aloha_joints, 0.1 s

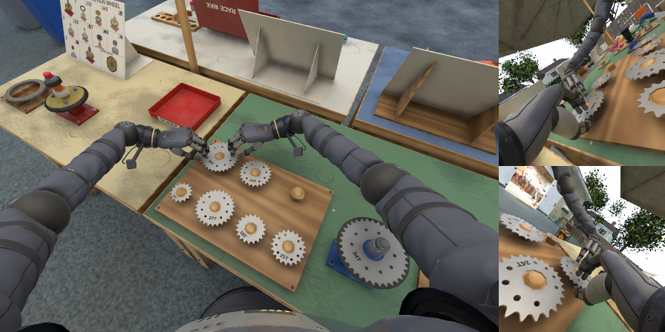R joints 51 16 -57 45 125 -67 -100, 585 -4 38, 0 56 -83, -7 82 56, 20, tips 15 29 124, 24 64 125, 6 64 125, -10 40 65, -21 39 59. L joints 50 28 -58 46 133 -74 -104, 583 118 39, 1 -57 -82, 4 82 -57, 20, tips 16 -29 124, 24 -64 126, 6 -64 125, -10 -41 66, -21 -39 60. Torso joints 750. Base. Head -5 55. Camera 122 -5 621, 57 -5 -82, -8 -100 0
[0.880, 0.481, -1.012, 0.797, 2.316, -1.287, -1.816, 0.21, 0.016, -0.029, 0.124, 0.024, -0.064, 0.126, 0.006, -0.064, 0.125, -0.010, -0.041, 0.066, -0.021, -0.039, 0.060, 0.887, 0.277, -0.991, 0.780, 2.181, -1.176, -1.737, 0.21, 0.015, 0.029, 0.124, 0.024, 0.064, 0.125, 0.006, 0.064, 0.125, -0.010, 0.040, 0.065, -0.021, 0.039, 0.059, 0.750, 0.000, 0.000, 0.000, -0.079, 0.960]

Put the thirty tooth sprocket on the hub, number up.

[0.876, 0.464, -1.011, 0.774, 2.309, -1.286, -1.831, 0.21, 0.015, -0.029, 0.124, 0.024, -0.064, 0.126, 0.006, -0.064, 0.125, -0.010, -0.041, 0.066, -0.021, -0.039, 0.060, 0.886, 0.257, -0.989, 0.747, 2.177, -1.179, -1.756, 0.21, 0.015, 0.029, 0.125, 0.024, 0.064, 0.125, 0.006, 0.064, 0.125, -0.010, 0.040, 0.065, -0.021, 0.039, 0.059, 0.750, 0.000, 0.000, 0.001, -0.078, 0.960]
